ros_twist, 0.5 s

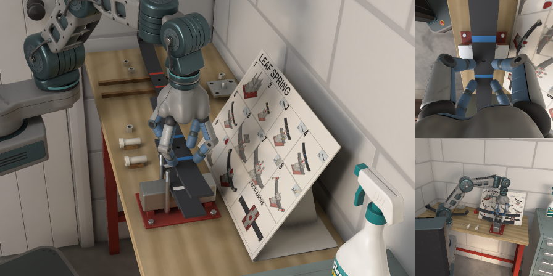R 293 -472 169, 0 0 -100, 42 -91 0, 53, tips 0 -36 156, 36 0 156, 0 36 156, -36 0 156. Base. Camera -318 -1331 913, 51 65 -56, 80 -59 5

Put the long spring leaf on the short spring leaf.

twist: {linear: {x: -0.005, y: -0.014, z: -0.020}, angular: {x: 0.00, y: 0.00, z: 0.00}}
gripper: {position: 0.038}
thumb: {thumb_x: 0.000, thumb_y: 0.000, thumb_z: 0.000}
index: {index_x: 0.000, index_y: 0.000, index_z: 0.000}
middle: {middle_x: 0.000, middle_y: 0.000, middle_z: 0.000}
ring: {ring_x: 0.000, ring_y: 0.000, ring_z: 0.000}
cmd_vel: {linear: {x: 0.000, y: 0.000}, angular: {z: 0.000}}
